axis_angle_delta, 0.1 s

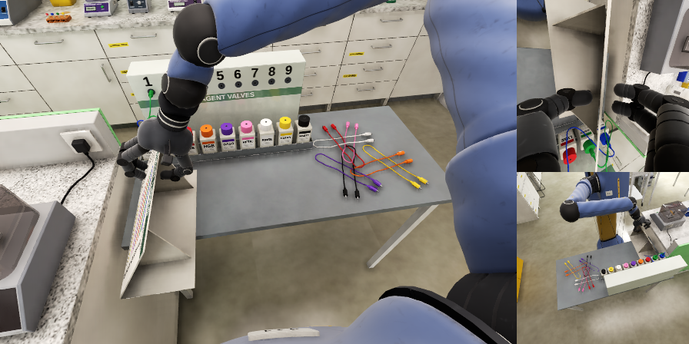R 570 134 1034, 5 49 -87, 8 86 50, 30, tips 0 -27 158, 15 26 160, -15 25 160. Base. Camera 131 -24 1508, 62 -16 -77, -25 -97 0

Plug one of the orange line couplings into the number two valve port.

position: 0.0 -0.2 0.2; thumb: 0.0 0.0 0.0; index: 0.0 0.0 0.0; middle: 0.0 0.0 0.0
base: 0.0 0.0 0.0
